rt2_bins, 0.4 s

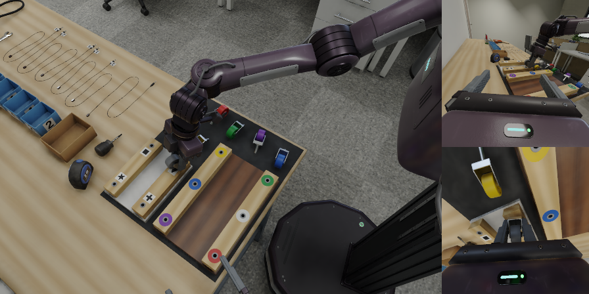R 572 127 54, 14 22 -96, -85 52 0, 28. L 378 385 145, 81 -58 -7, -57 -82 4, 110. Camera 289 469 817, 22 -48 -85, -91 -41 0

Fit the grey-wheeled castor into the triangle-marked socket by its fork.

0 128 128 132 128 128 128 254 128 128 128 128 128 128 0
